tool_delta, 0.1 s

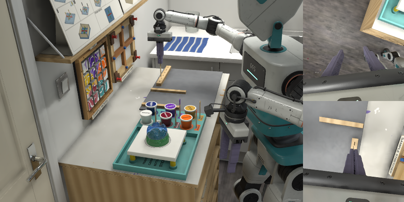R 5 806 1926, -3 99 -10, -96 0 28, 1. L 207 776 971, -10 100 -2, -17 0 98, 64. Base. Camera 953, -3 48 88, 100 6 0

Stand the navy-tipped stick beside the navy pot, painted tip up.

R552487499500500500499 L500500500 B500500500
